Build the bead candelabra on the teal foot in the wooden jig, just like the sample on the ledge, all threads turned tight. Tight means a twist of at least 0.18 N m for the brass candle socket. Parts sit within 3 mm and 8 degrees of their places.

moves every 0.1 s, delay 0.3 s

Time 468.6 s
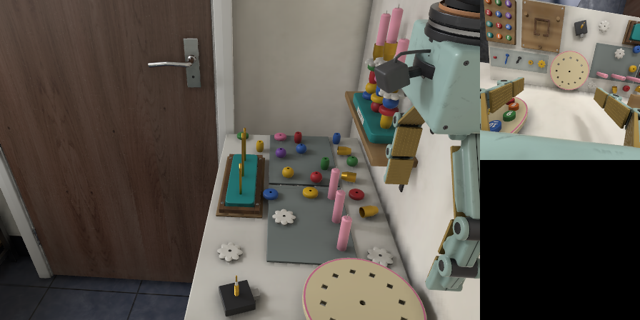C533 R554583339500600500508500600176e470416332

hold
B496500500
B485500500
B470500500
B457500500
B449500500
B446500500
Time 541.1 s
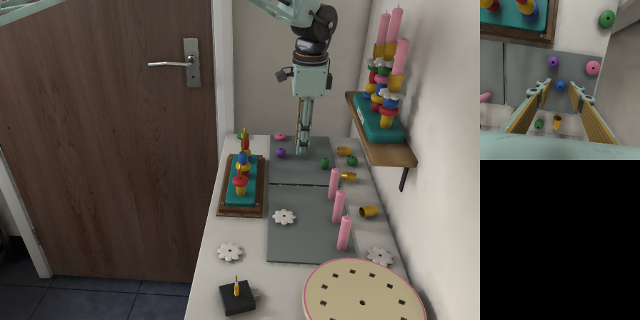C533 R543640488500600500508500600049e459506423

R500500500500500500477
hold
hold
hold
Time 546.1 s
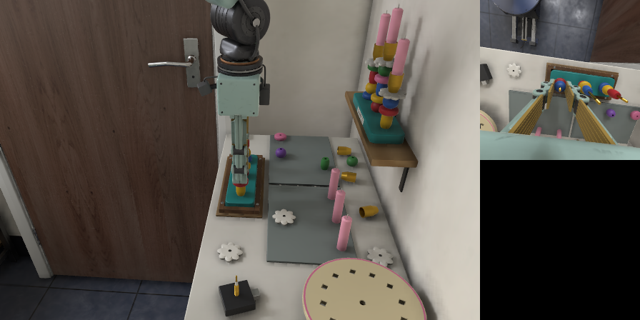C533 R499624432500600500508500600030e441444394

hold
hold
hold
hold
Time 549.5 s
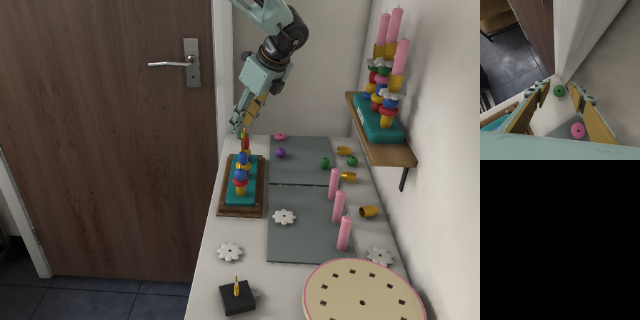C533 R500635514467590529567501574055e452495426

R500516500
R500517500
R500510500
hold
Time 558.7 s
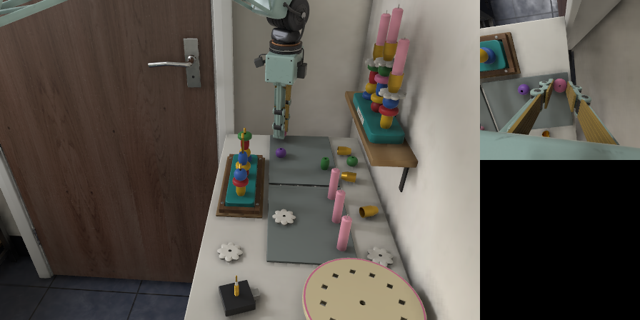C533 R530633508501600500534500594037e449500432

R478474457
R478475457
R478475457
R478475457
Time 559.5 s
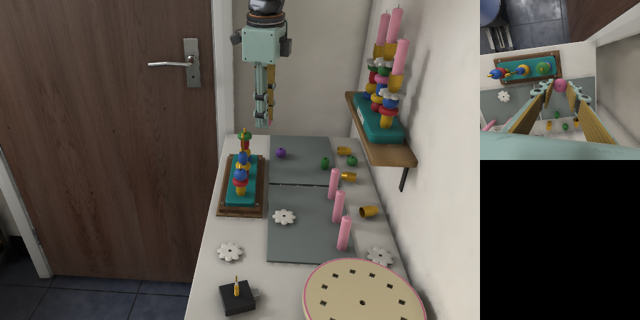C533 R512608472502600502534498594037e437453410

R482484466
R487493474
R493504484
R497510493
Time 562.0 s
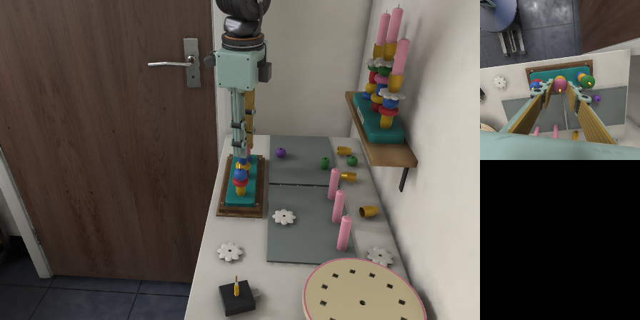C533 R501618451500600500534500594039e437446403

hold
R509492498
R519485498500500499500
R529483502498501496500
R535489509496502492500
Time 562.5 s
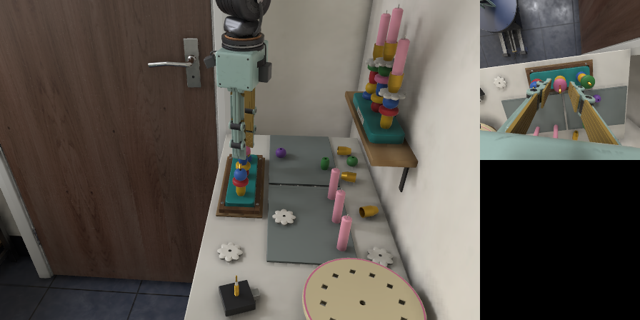C533 R501617451500600500534500594049e437446402

R542496516494504489500
R546501521493505487500
R544507522493504486500
R539510520494504485500
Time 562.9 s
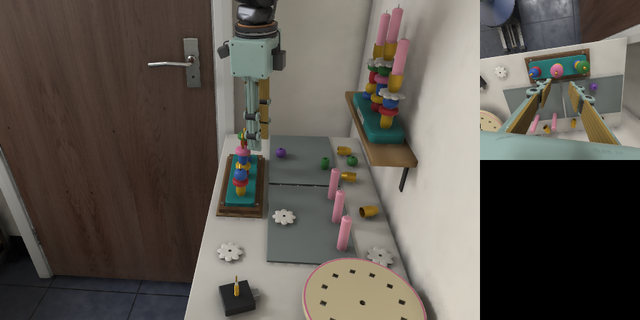C533 R514611453507600496536501593049e439449404

R536512518494504485500
R536514518493504484500
R538517519493504484500
R538519520493504484500
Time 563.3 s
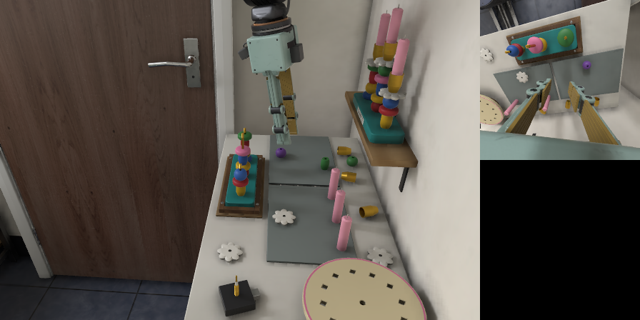C533 R532614461522596486543503590049e441462415

R540520520493504483500
R540520520493504483500
R539519520493504483500
R538519518493503484500
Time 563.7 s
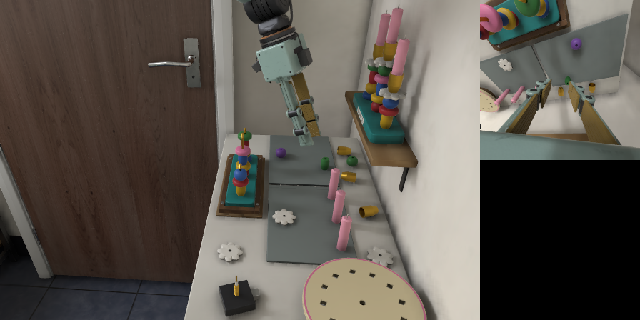C533 R548621469538589474549504587049e444481427

R533519514495502486500
R528516510496501488500
R518511504498500492500
R509508501
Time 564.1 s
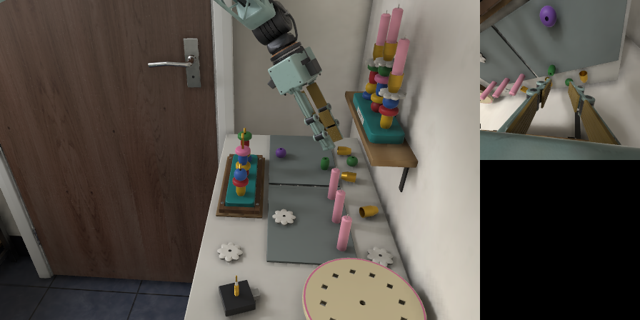C533 R563629477551578463556503583049e447507437

hold
hold
hold
hold
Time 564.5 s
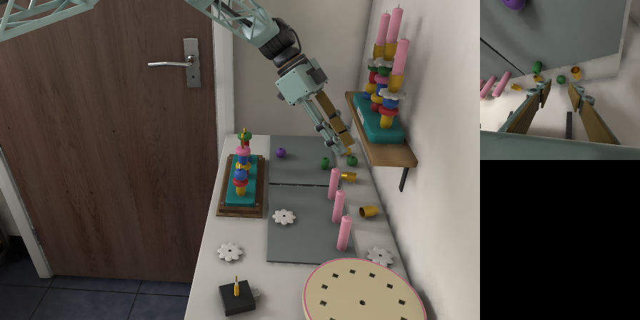C533 R570633478556572460557501582049e448516438

R509511494
R517520489
R517522488
R511513493
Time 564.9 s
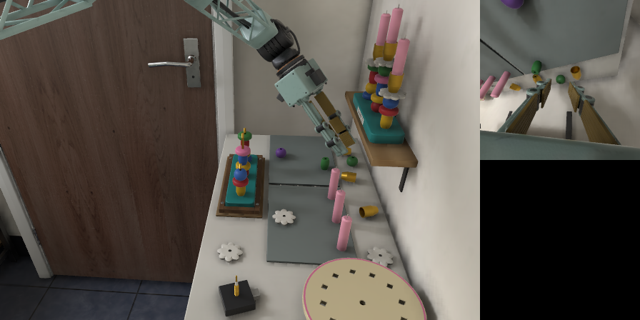C533 R571634478557572461556500583049e449517438

R505505497
hold
hold
R500500501500500499477
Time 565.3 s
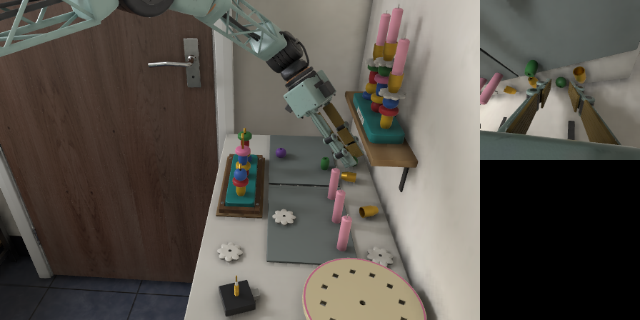C533 R576641474557572461557501582049e452524436

hold
R500500500500500500500
hold
hold
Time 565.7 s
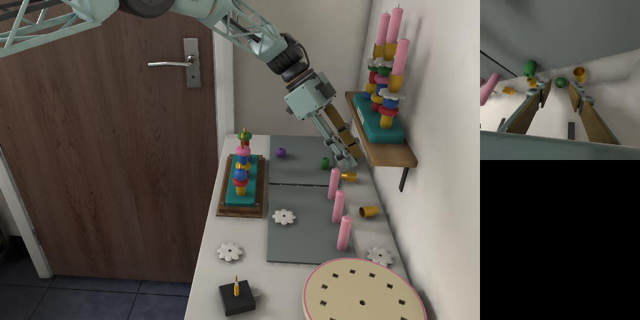C533 R576641474557572461557500582049e452524436

hold
hold
R500500500500500500493
R500500500500500500504
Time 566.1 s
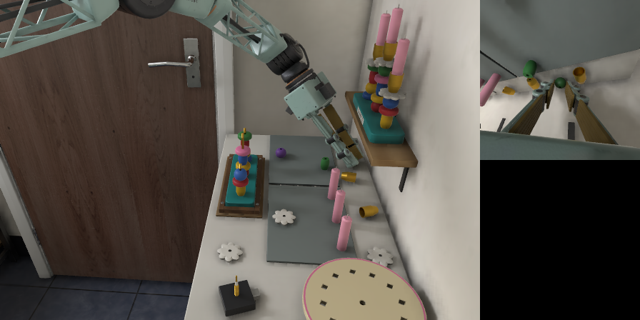C533 R576641474557572461557500582030e452523436

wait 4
R491491500
R481482500
R472474496
R468475490
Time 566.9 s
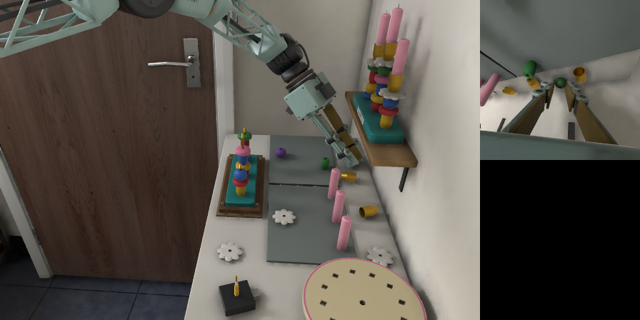C533 R576641474557572461557500582030e452521436

R464474485
R461471484
R458471483
R456472484
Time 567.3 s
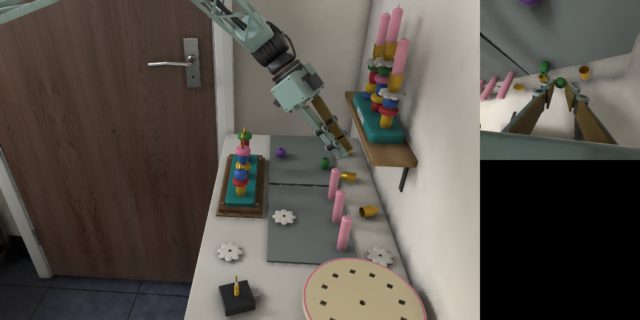C533 R564631471560571462555498583030e445498436

R457475486
R459478487
R460480487
R458480487
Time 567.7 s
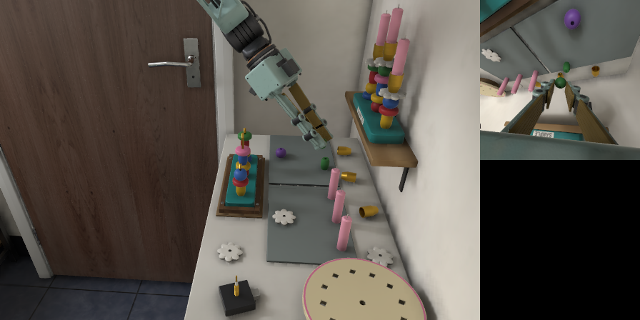C533 R546619465560571463555498584030e435476433

R456480488
R455480488
R455480488
R455480488
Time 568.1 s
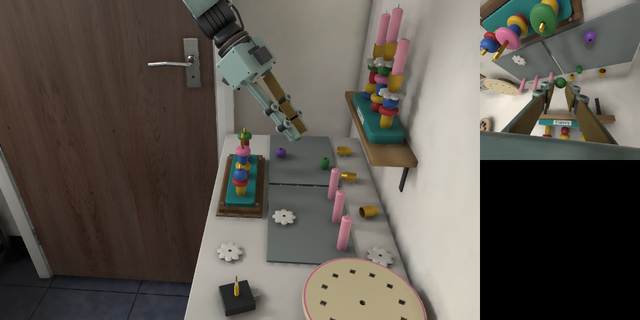C533 R528610459559571463555498583030e425460430

R459483489
R465488490
R476496493
R486503496
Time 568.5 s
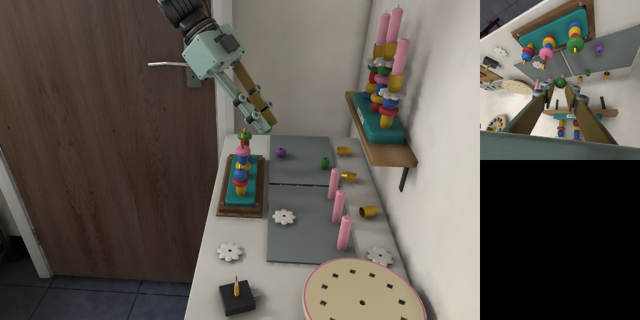C533 R509602454559572463555498584030e413447428

R494504499
hold
R500500500
hold
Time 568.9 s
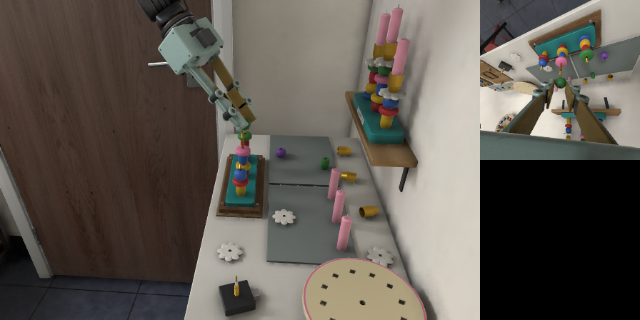C533 R500600451558572461556500583030e409445428

hold
R500503500
R500507500
R500509500
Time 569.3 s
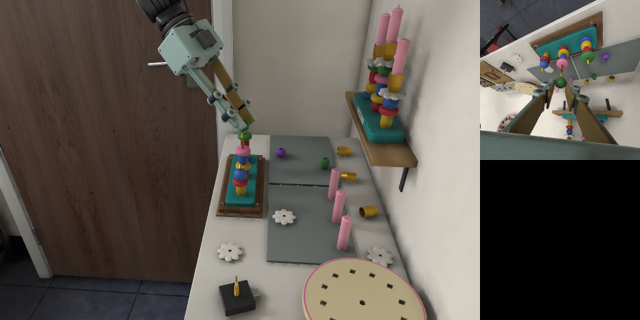C533 R500600451557572461557500582030e410445428

R500508500
R500505500
hold
hold
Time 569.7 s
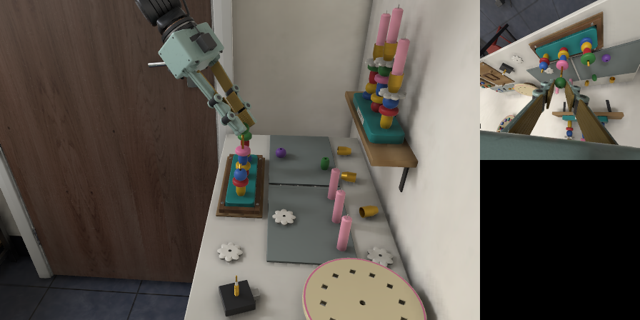C533 R500603451557572460557500582030e411447429

hold
R500511500
R500522500
R501524501
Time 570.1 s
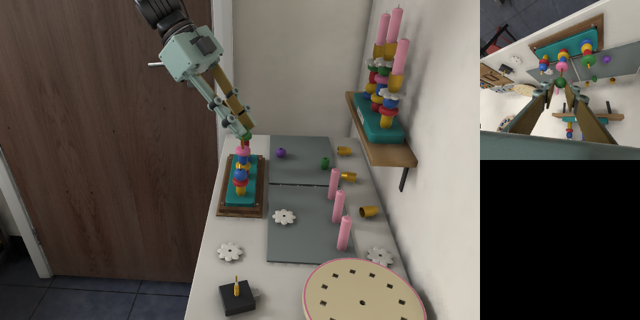C533 R500604451557572461557500582030e411447429

R500517500
R500509500
hold
hold
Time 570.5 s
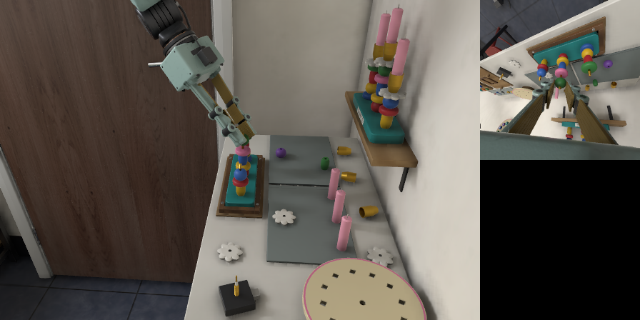C533 R500613452557572460557500582030e413453433

hold
hold
R500500500500500500510
hold
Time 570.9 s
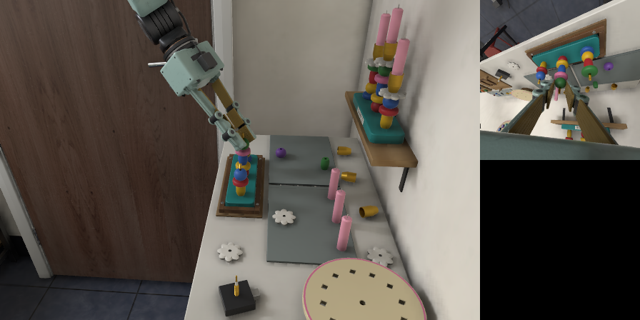C533 R500613452557572461557500582030e413453433

hold
R500500500
hold
hold
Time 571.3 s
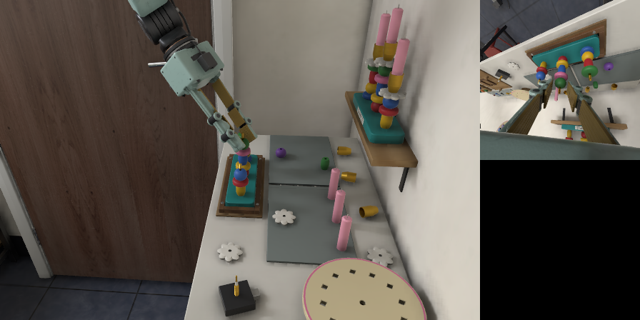C533 R499613452557572461557500582040e413453433

R509491493
R518482485501500501528
R523483474505501506500
R522492469509502511500
R521505468511503514500
R518515471511503514500
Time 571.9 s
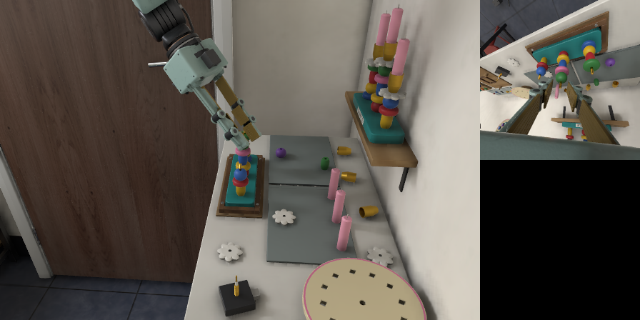C533 R504609447556573461557500582043e417448426

R515521475512503514500
R513522477512503515500
R514523477513503515500
R515527477513503515500
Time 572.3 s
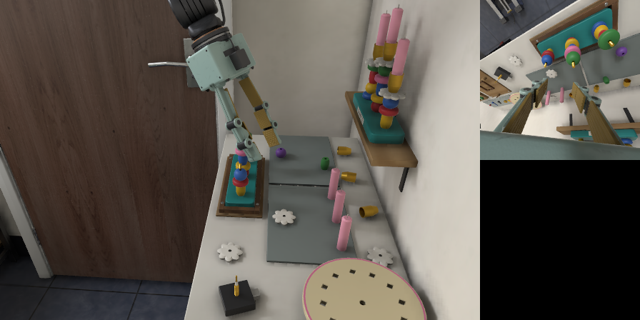C533 R513612434539587471560499580068e429444409

R514527476513503515500
R513527478512502514500
R512527480511502513500
R510525483510502511500
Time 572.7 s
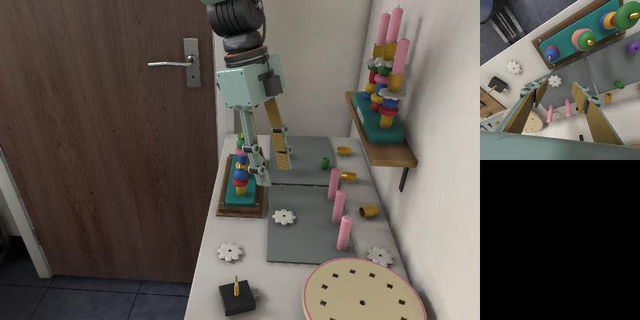C533 R519622424518597485564500576068e444448395

R506520489507501506500
R502513495
R499506499
hold
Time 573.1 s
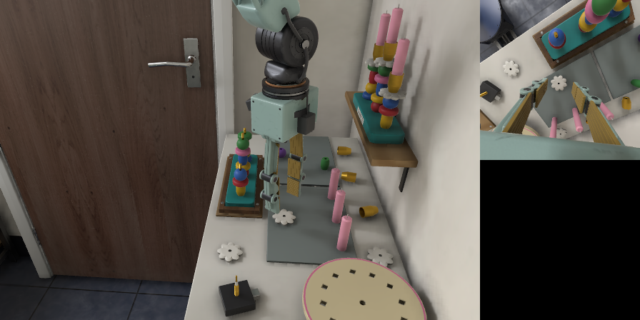C533 R524633416500600499567501574068e457457385

R500500500
hold
hold
hold
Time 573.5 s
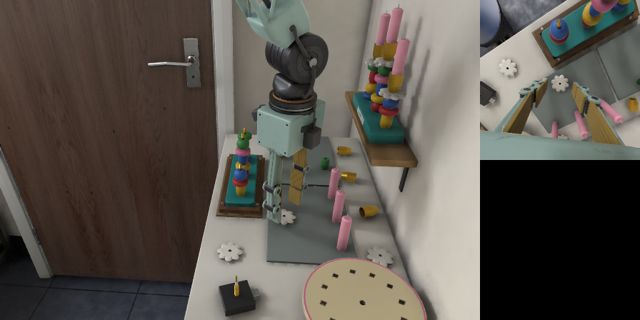C533 R524636416500600500567499575068e458458384

R500508500
R500515500
R500516500
R500509499
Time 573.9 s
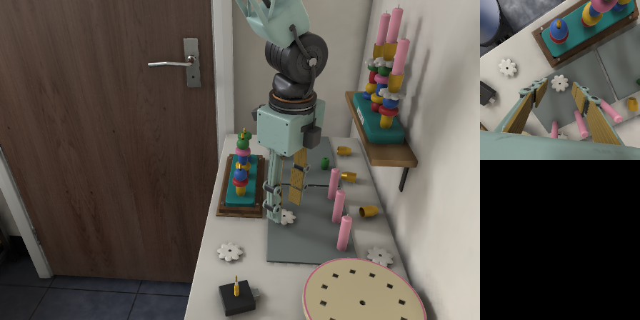C533 R524636416500600500567499575068e458459385

R500503500500500500500
R500501500
hold
R500500500500500500477
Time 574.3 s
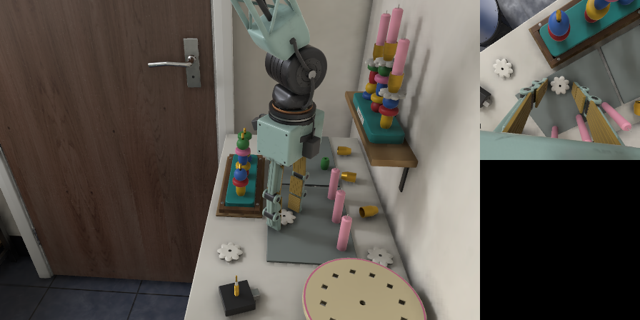C533 R524641416500600500567500575068e460462385

R500500500
hold
hold
hold
hold
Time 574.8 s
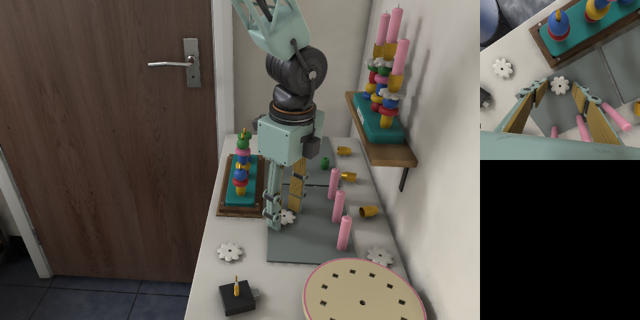C533 R524641416500600500567500575062e460462385

hold
R500500500500500500494
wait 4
R500484500
R499467500
R496453502
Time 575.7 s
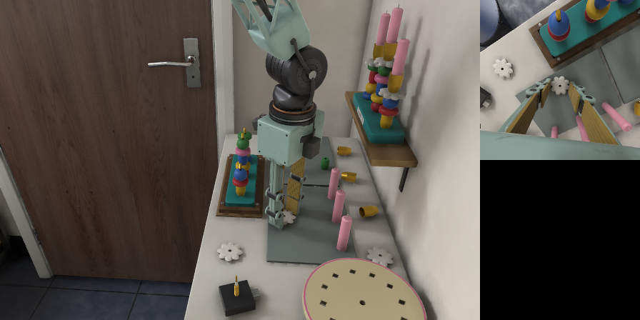C533 R524641416500600500567500575050e460462385

R491453506
R481458513
R471465519
R463472525
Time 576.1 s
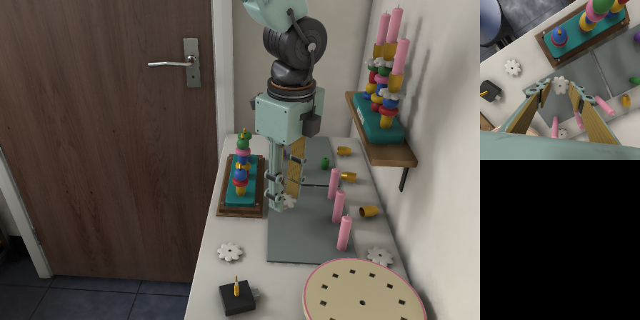C533 R522624417501600501567499575050e452450383

R459476527
R463484525
R471493519
R483504512
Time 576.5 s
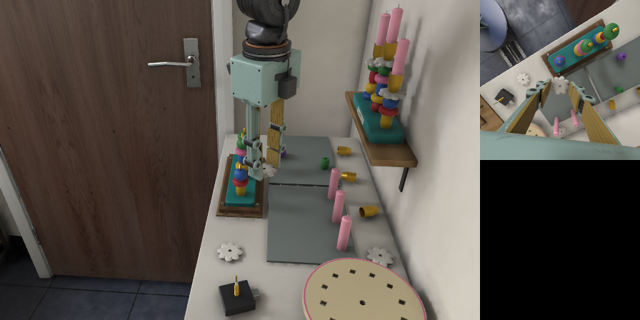C533 R508611426502600500567499574050e439438387

R493511505
R498510502
hold
hold
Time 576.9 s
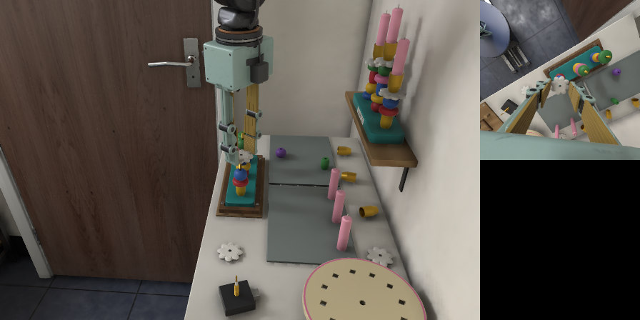C533 R499611432500600499567500575050e435436391

hold
R500504500
R500508500
R500510500
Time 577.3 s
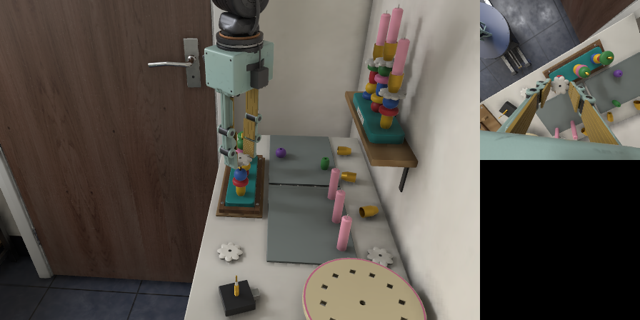C533 R499612432500600500567500575050e435437391

R500510500
R500510500
R500509500
R500505500
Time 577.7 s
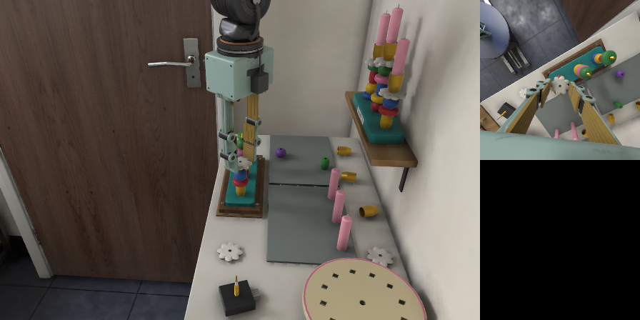C533 R499616432500600500567500575050e437439392

hold
R500500500
hold
R500500500500500500511
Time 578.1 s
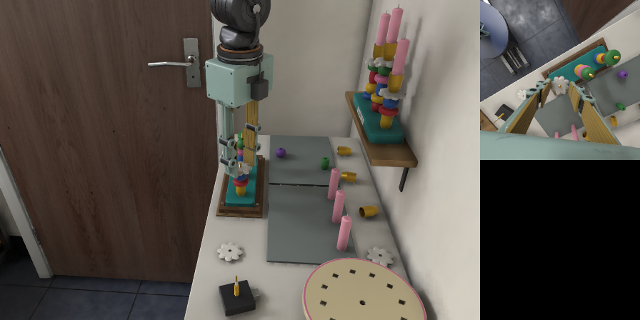C533 R499618432500600500567500575050e438440393

hold
hold
hold
hold
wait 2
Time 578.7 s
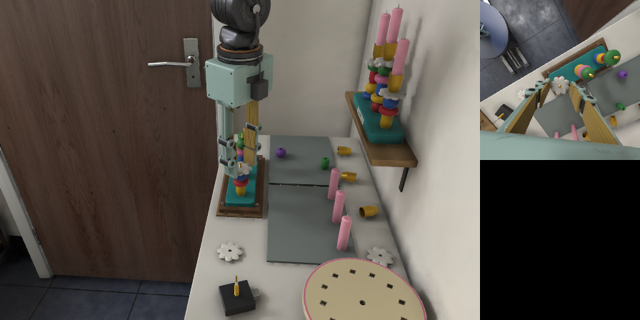C533 R499618432500600500567500575061e438440393

hold
R506491492
R511483482500499500507
R506483468500494500500
R497492458500488500500
R491503456500485500500
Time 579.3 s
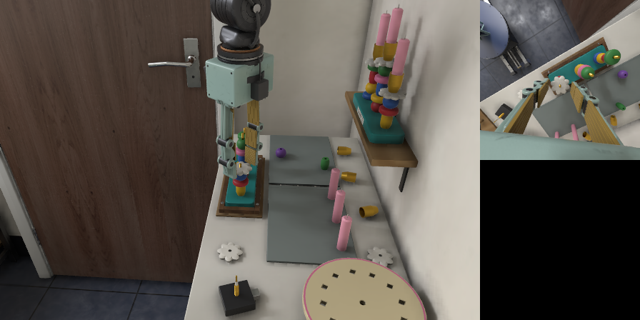C533 R501614429500600500566500575061e438438389

R490512459499484500500
R490521461499483500500
R488523461499482500500
R489526461499482500500
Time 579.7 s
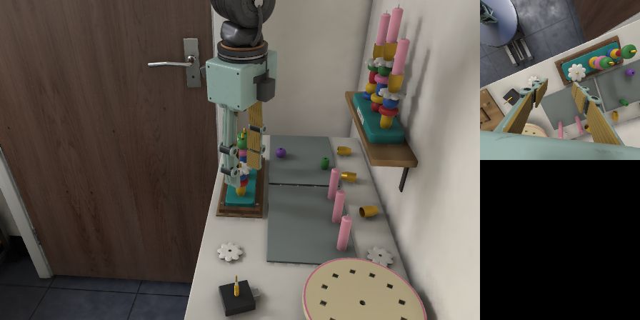C533 R499615411500600501550499587068e438433379

R490529466498483501500
R493533475498489501500
R496534485499496500500
R497526493499499500500
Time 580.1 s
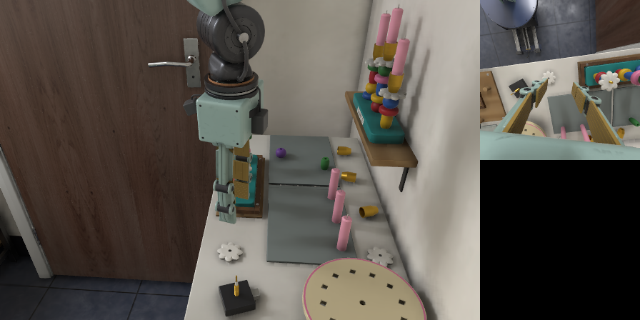C533 R495626395500600501525499597068e445436373

R499514498
hold
R500501500
hold
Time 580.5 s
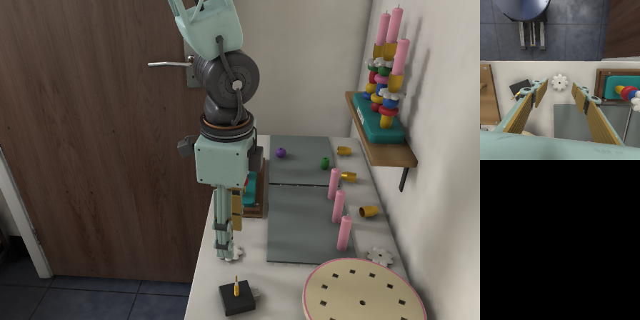C533 R493636391500600501520499598068e451443373

hold
R501508500
R501516500
R501516500
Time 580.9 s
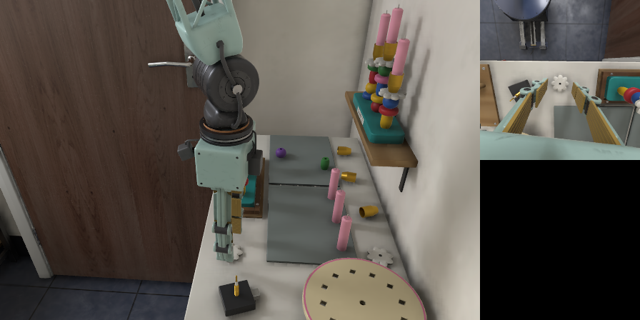C533 R493637391500600500521500598068e451443373

R500509500
hold
hold
hold
